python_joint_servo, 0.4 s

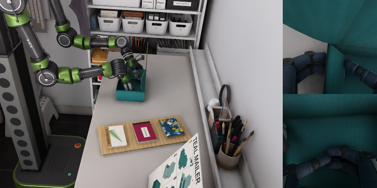R joints -13 6 92 43 -75 90, 556 -33 2, 31 11 -94, 6 -99 -10, 0, tips 0 -6 127, 12 4 130, -12 2 125. L joints -9 5 92 40 -64 77, 616 85 16, 57 -1 -82, -3 -100 0, 30, tips 0 34 130, 12 -13 131, -12 -14 131. Torso joints 747. Base. Camera 608 -1318 923, 0 81 -59, 100 3 5
right.servo_j([-0.222, 0.108, 1.599, 0.756, -1.307, 1.576])
right.gripper.move(0.000)
right.move_thumb(0.000, -0.006, 0.127)
right.move_index(0.012, 0.004, 0.130)
right.move_middle(-0.012, 0.002, 0.125)
left.servo_j([-0.151, 0.090, 1.603, 0.700, -1.122, 1.343])
left.gripper.move(0.030)
left.move_thumb(0.000, 0.034, 0.130)
left.move_index(0.012, -0.013, 0.131)
left.move_middle(-0.012, -0.014, 0.131)
torso.move(0.747)
base.move(0.000, 0.000, 0.000)

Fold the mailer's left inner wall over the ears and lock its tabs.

right.servo_j([-0.220, 0.103, 1.568, 0.777, -1.280, 1.548])
right.move_thumb(0.000, -0.001, 0.123)
right.move_index(0.012, -0.003, 0.126)
right.move_middle(-0.012, 0.000, 0.127)
left.servo_j([-0.153, 0.095, 1.590, 0.699, -1.117, 1.329])
left.gripper.move(0.008)
left.move_thumb(0.000, 0.020, 0.124)
left.move_index(0.012, -0.004, 0.126)
left.move_middle(-0.012, -0.004, 0.126)
torso.move(0.746)
